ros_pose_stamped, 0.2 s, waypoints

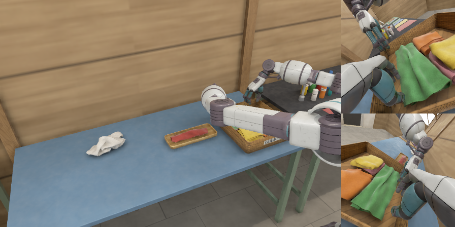R 859 -95 925, -1 0 -100, 0 100 0, 45, tips 22 25 153, 30 90 155, 6 91 154. L 866 95 847, 0 -2 -100, -10 99 -2, 45, tips 22 -25 154, 30 -91 155, 6 -90 155. Base. Camera -438 1009 1898, 78 -30 -55, -38 -92 -4
right_pose: {position: {x: 0.8595, y: -0.0948, z: 0.9252}, orientation: {x: -0.001, y: -1.000, z: -0.001, w: 0.003}}
right_gripper: {position: 0.0453}
right_thumb: {thumb_x: 0.0216, thumb_y: 0.0247, thumb_z: 0.1533}
right_index: {index_x: 0.0297, index_y: 0.0901, index_z: 0.1545}
right_middle: {middle_x: 0.0059, middle_y: 0.0905, middle_z: 0.1543}
left_pose: {position: {x: 0.8663, y: 0.0948, z: 0.8472}, orientation: {x: 0.052, y: -0.999, z: 0.012, w: 0.001}}
left_gripper: {position: 0.0450}
left_thumb: {thumb_x: 0.0216, thumb_y: -0.0252, thumb_z: 0.1535}
left_index: {index_x: 0.0299, index_y: -0.0908, index_z: 0.1547}
left_middle: {middle_x: 0.0062, middle_y: -0.0903, middle_z: 0.1549}
base: {forward: 0.0000, left: 0.0000, turn_left: 0.000}

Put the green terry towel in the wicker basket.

right_gripper: {position: 0.0449}
right_thumb: {thumb_x: 0.0216, thumb_y: 0.0249, thumb_z: 0.1533}
right_index: {index_x: 0.0295, index_y: 0.0897, index_z: 0.1545}
right_middle: {middle_x: 0.0059, middle_y: 0.0903, middle_z: 0.1543}
left_pose: {position: {x: 0.8664, y: 0.0948, z: 0.8419}, orientation: {x: 0.053, y: -0.999, z: 0.012, w: 0.001}}
left_gripper: {position: 0.0451}
left_thumb: {thumb_x: 0.0218, thumb_y: -0.0249, thumb_z: 0.1536}
left_index: {index_x: 0.0299, index_y: -0.0908, index_z: 0.1551}
base: {forward: -0.0001, left: -0.0001, turn_left: 0.000}
